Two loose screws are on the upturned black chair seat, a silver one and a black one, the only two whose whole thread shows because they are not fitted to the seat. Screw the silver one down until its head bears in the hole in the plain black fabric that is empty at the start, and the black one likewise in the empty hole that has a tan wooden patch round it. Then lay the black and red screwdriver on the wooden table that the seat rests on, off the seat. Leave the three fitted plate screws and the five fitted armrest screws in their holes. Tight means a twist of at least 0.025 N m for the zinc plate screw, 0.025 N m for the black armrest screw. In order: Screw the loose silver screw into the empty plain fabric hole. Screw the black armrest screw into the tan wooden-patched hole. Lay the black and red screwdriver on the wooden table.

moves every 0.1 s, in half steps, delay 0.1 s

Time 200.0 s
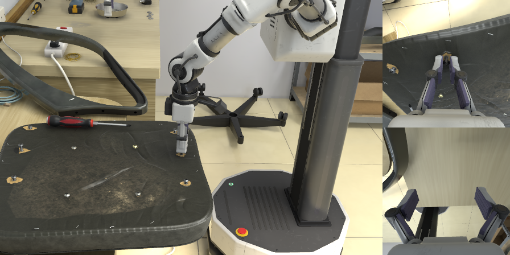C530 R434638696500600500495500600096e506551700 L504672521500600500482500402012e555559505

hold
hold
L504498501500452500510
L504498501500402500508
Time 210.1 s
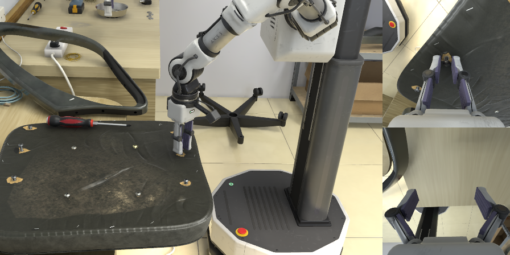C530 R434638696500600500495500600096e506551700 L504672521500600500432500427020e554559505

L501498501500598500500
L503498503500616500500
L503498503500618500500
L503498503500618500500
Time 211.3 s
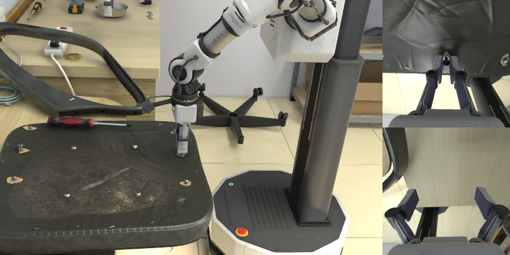C530 R434638696500600500495500600096e506551700 L504673521499600500495500600012e555560504

L504498501499618499500
L504498501499618499500
L504498501500618500500
L504498501500618500500
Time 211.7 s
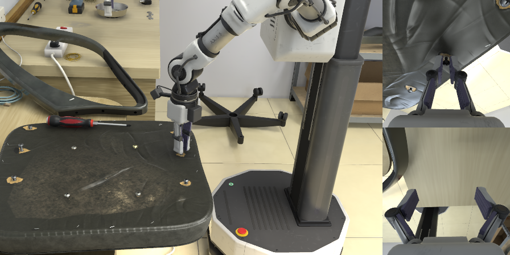C530 R434638696500600500495500600096e506551700 L504673522500600500575500567012e554560505

L504496501499618499500
L504498501499618499500
L504498501500618500500
L504498501500616500500
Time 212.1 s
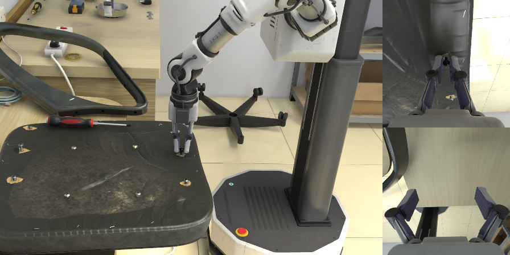C530 R434638696500600500495500600096e506551700 L504673522501600500599499484012e554559505

L504498501499618501500
L504498501499618501500
L504498501500618500500
L504498501499618499500
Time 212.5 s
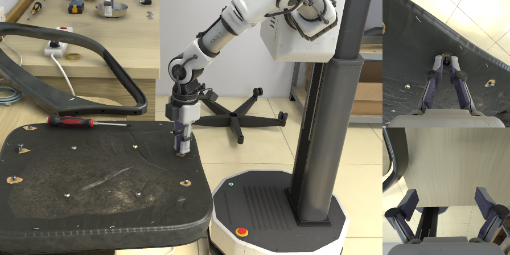C530 R434638696500600500495500600096e506551700 L504673521500600500550500414012e554559505

L504496501499610499500
L504496501500570500500
L504496501500526500500
hold
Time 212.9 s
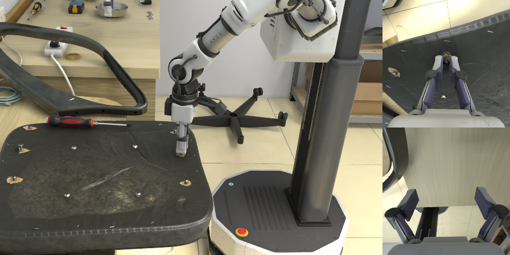C530 R433638696500600500495500600096e506551700 L504673521500600499479499402012e554560505

hold
L503496503500450500510
L503496503500400500508
L503496503500384500500
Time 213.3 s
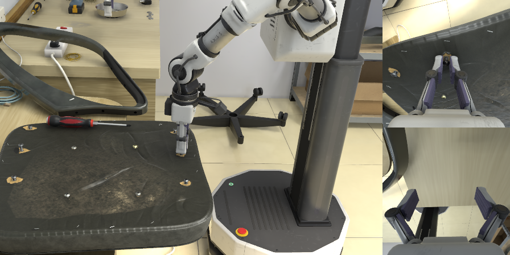C530 R434638696500600500495500600096e506551700 L504673521500600499491499400013e554559505

L501498501500382500500
L501498501500382500500
L501498501500382500500
L504498501500382500500
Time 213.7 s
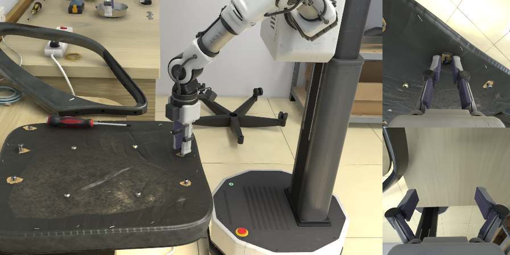C530 R434638696500600500495500600096e506551700 L504673522501600500571499430020e554559505

L504498501500382500500
L503498503500382500500
L501498501500382500500
L501498501500380500500
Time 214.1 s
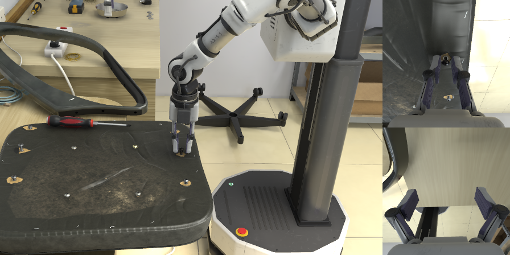C530 R434638696500600500495500600096e506551700 L504673522501600500599499510020e554559505

L503498503500380500500
L503496503500384500500
L504496501500382500500
L503498500500382500500
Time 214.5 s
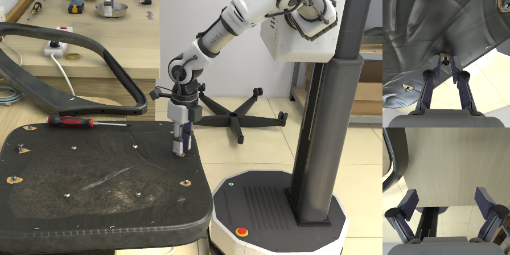C530 R434638696500600500495500600096e506551700 L504673522500600501554499584020e554560505

L501498501500384500500
L503498503500382500500
L503498503500382500500
L504498501500382500500
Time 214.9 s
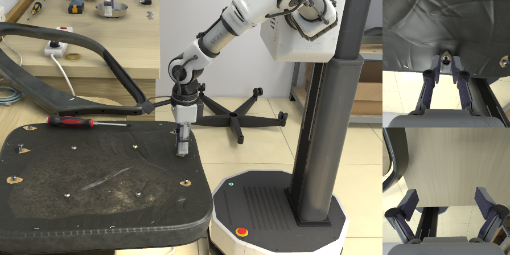C530 R434638696500600500495500600096e506551700 L504673522500600501470499595020e555560505

L503498500500382500500
L501496501500382500500
L501496501500382500500
L503498503500382500500
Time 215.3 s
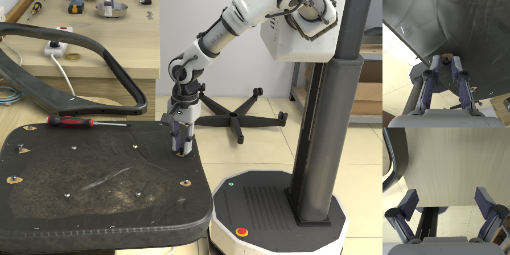C530 R434638696500600500495500600096e506551700 L504673521500600500407500537020e554560505

L503498503500380500500
L504498501499382501500
L504498501499390501500
L503498503501432501500
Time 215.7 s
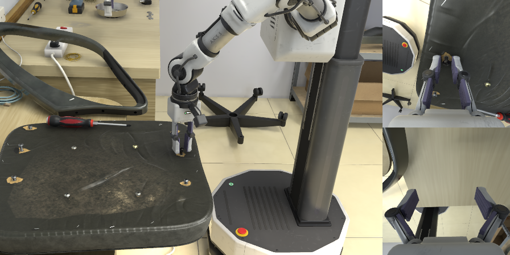C530 R434638696500600500495500600096e506551700 L504673521500600500413500451020e554559505

L501496501500476500500
hold
hold
L503500503500550500488
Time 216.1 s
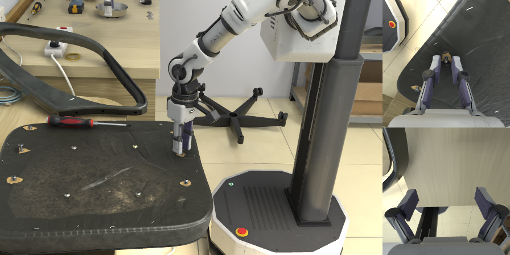C530 R434638696500600500495500600096e506551700 L504673521500600500432500427020e554559505

L503500503500600500500
L501498501500618500500
L504498501500616500500
L504498501500616500500
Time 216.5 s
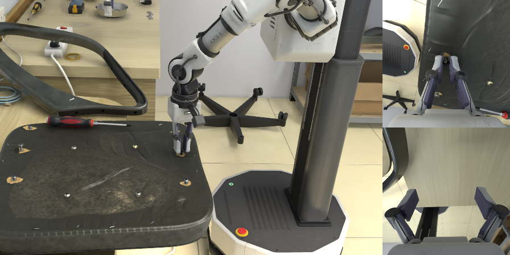C530 R434638696500600500495500600096e506551700 L504673521500600500403500477012e554559505

L503498503500618500496
L503498503500618500500
L503498503500618500500
L503498503500618500500
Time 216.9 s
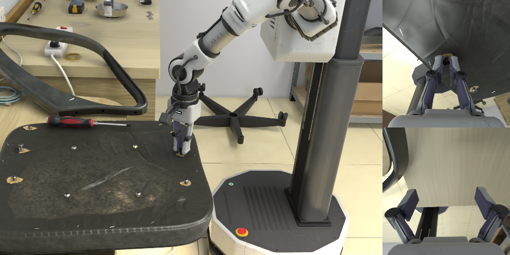C530 R434638696500600500495500600096e506551700 L504673521500600500420499560012e554560505

L503498503500618500500
L503498503500618500500
L503498503500620500500
L503498503500618500500
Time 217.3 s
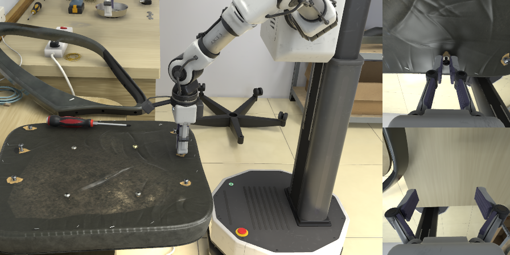C530 R434638696500600500495500600096e506551700 L504673521500600501496499600012e554560505

L503498503500618500500
L503498503499618501500
L503498503499620501500
L503498503500618500500
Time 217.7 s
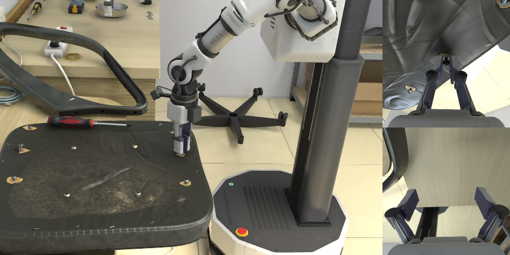C530 R434638696500600500495500600096e506551700 L504673521500600501575499566012e554560505

L503498503500618500500
L503498503500618500500
L503498503500618500500
L503498503500618500500
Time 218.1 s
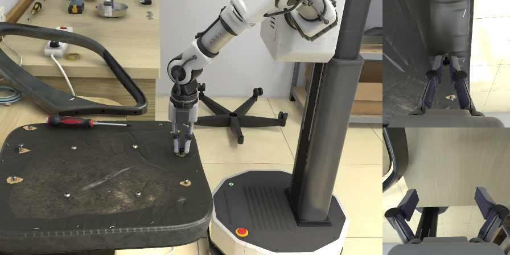C530 R434638696500600500495500600096e506551700 L504673521501600500599499484012e553559505

L503498503499618501500
L504498501499618501500
L504498501500618500500
L504498501501618499500
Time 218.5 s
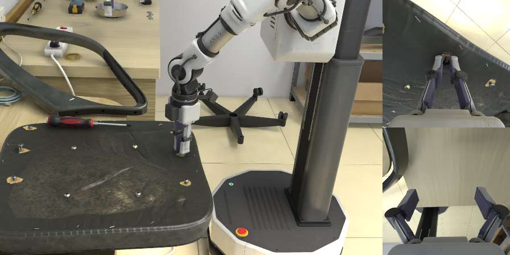C530 R434638696500600500495500600096e506551700 L504673521500600499550499413012e554559505

L503498503500610500500
L503498503500568500500
L503498503500524500500
hold
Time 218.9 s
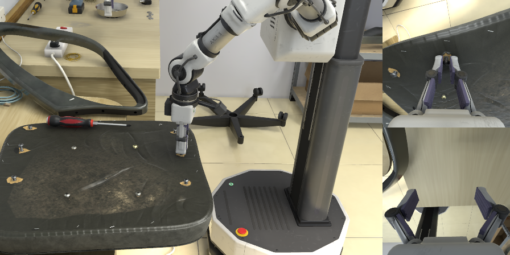C530 R434638696500600500495500600096e506551700 L504673521500600499479499402012e554559505

hold
L504498501500450500510
L504498501500402500508
L503498503500384500500
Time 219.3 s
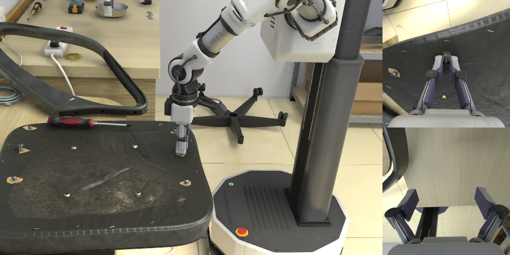C530 R434638696500600500495500600096e506551700 L504673521500600499491499400015e554559505

L501498501500380500500
L501498501500380500500
L504498501500384500500
L504496501500382500500
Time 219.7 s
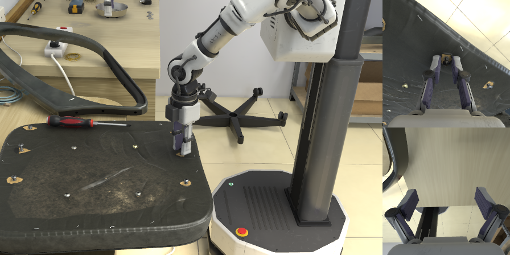C530 R434638696500600500495500600096e506551700 L504673522501600500571499430020e553559505

L503496503500382500500
L501498501500382500500
L501498501500382500500
L503498503500382500500
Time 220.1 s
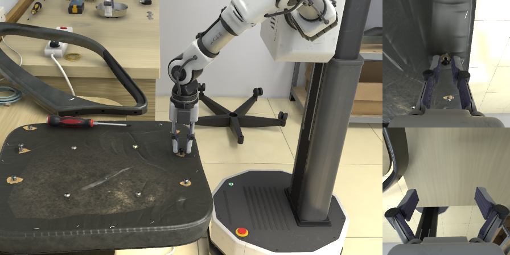C530 R434638696500600500495500600096e506551700 L504673522501600501599499511020e554560505

L503498503500382500500
L504498501500382500500
L503498500500382500500
L501498501500382500500
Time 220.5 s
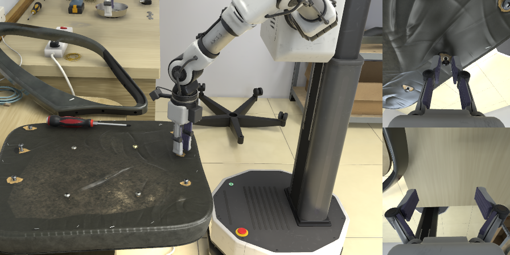C530 R434638696500600500495500600096e506551700 L504673522500600501555499584020e554560504

L503496503500382500500
L503496503500382500500
L501498501500382500500
L501498501500382500500
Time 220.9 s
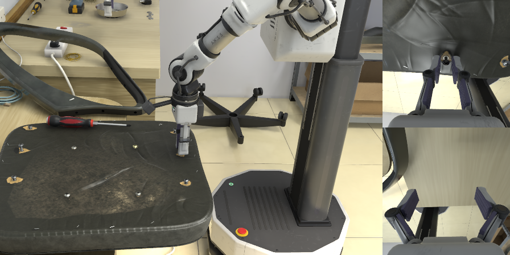C530 R434638696500600500495500600096e506551700 L504673522500600501470499595020e555560504

L504498501500382500500
L504498501500382500500
L503498503500382500500
L501496501500382500500
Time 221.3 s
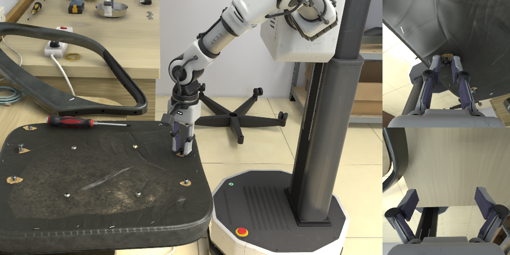C530 R434638696500600500495500600096e506551700 L504673521500600500407500536020e554560505

L501496501500382500500
L504498501501382501500
L504498501499390501500
L503498503499432501500
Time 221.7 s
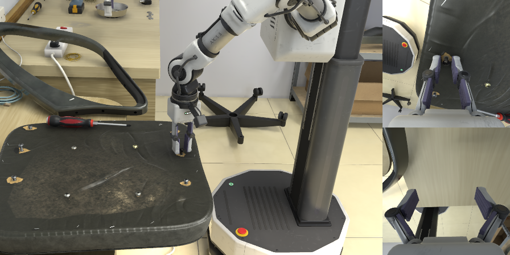C530 R433638696500600500495500600096e506551700 L504673522500600500413500451020e554560505

L501498501500476500500
hold
hold
L503496503500550500487
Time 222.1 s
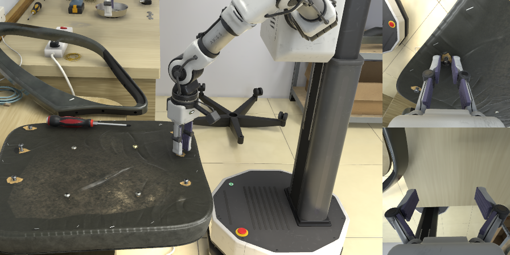C530 R434638696500600500495500600096e506551700 L504673521500600500432500427020e554560505

L503496503500598500500
L503498503499616501500
L503498503500618500500
L503498503500620500500
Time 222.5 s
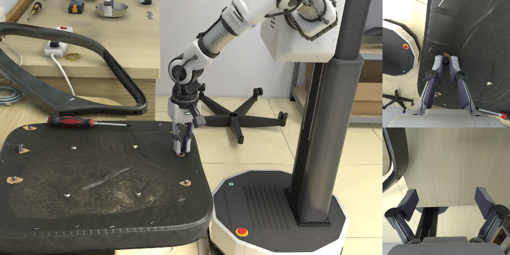C530 R434638696500600500495500600096e506551700 L504673521499600500403499475012e554560505

L503498503500620500500
L503498503500618500504
L503498503500616500500
L503498503500618500500
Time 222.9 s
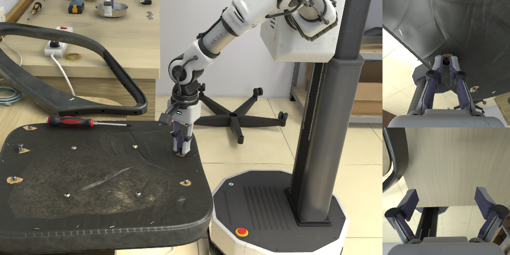C530 R434638696500600500495500600096e506551700 L504673521500600500420499560012e554560505

L503498503500618500500
L504498501500618500500
L504498501500620500500
L504498501499616501500
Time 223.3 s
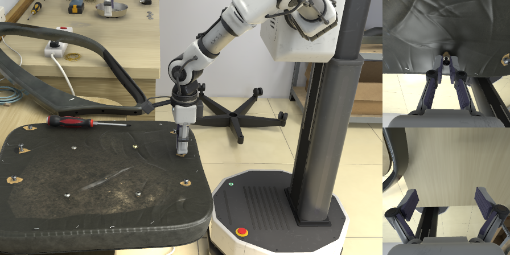C530 R434638696500600500495500600096e506551700 L504673521500600501496499600012e554560505

L503498503499618501500
L503498503499618499500
L504498501499616499500
L504498501500618500500
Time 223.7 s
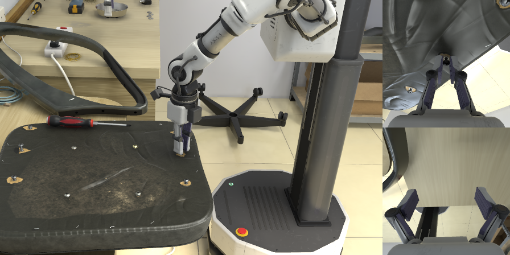C530 R434638696500600500495500600096e506551700 L504673521501600501575499566012e554560505

L504498501500618500500
L504498501499618501500
L504498501499618501500
L504498501500618500500
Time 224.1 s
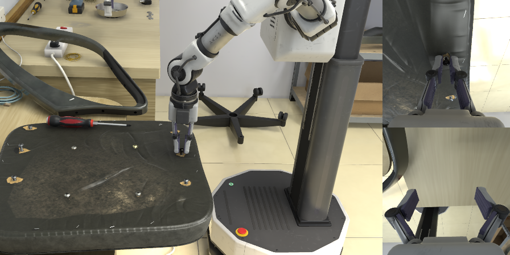C530 R434638696500600500495500600096e506551700 L504673522500600500599500484012e554559505

L504498501500616500500
L504498501500618500500
L504498501500618500500
L503498503500618500500
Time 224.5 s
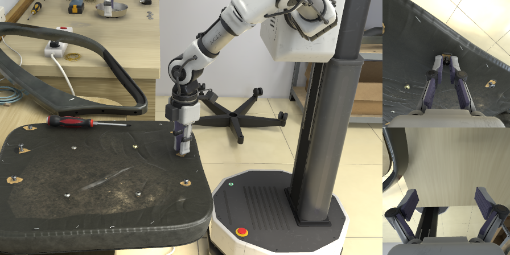C530 R434638696500600500495500600096e506551700 L504673521500600500550500414012e554560505

L503498503500610500500
L503498503500568500500
L504498501500526500500
hold
